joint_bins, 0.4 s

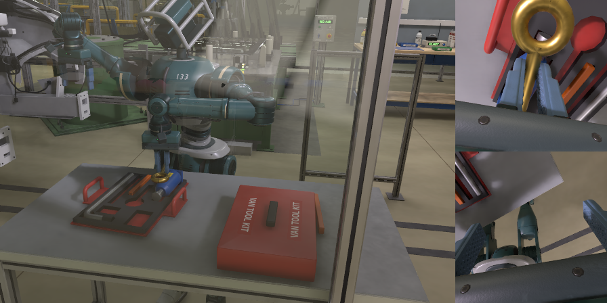R joints 150 50 -118 110 -49 99 -126, 350 -226 343, 0 0 -100, 0 -100 0, 110. L joints 93 46 -89 113 -87 92 -89, 414 170 127, -1 0 -100, 41 -91 -1, 14. Torso joints 388. Base. Camera 1366 865 641, -84 -41 -36, -45 89 2

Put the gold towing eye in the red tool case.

128 128 128 128 128 128 128 255 121 86 120 104 118 118 110 1 128 128 128 128
